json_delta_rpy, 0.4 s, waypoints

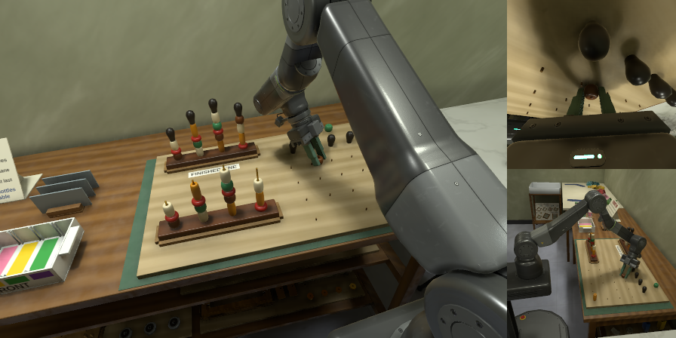R 617 -84 33, -41 -28 -87, 57 -82 0, 27. Base. Camera 16 243 533, 77 -16 -61, -27 -96 -9

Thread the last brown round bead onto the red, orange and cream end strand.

{"arm": {"position": {"x": -6.2, "y": 13.0, "z": 31.2}, "rotation": {"roll": 0.0, "pitch": 0.1, "yaw": -2.5}, "grip": 0.21}}
